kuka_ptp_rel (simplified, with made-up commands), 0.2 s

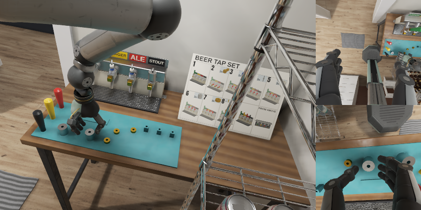R joints 76 51 -122 110 -52 -21 54, 379 -278 57, -1 -1 -100, 1 100 -1, 46, tips 0 -33 145, 23 31 147, 0 31 147, -23 31 146. L joints 143 19 -128 94 -71 48 -115, 536 144 543, 0 0 -100, 0 -100 0, 126, tips 0 76 145, 23 -74 147, 0 -74 147, -23 -74 147. Torso joints 902. Base. Camera -111 -552 671, 75 5 -66, 17 -98 12

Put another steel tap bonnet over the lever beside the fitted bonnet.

R: PTP_REL {A1 -0.10, A2 -0.04, A3 -0.01, A4 -0.20, A5 0.13, A6 0.03, A7 -0.15}
R: GRIP(46.3)
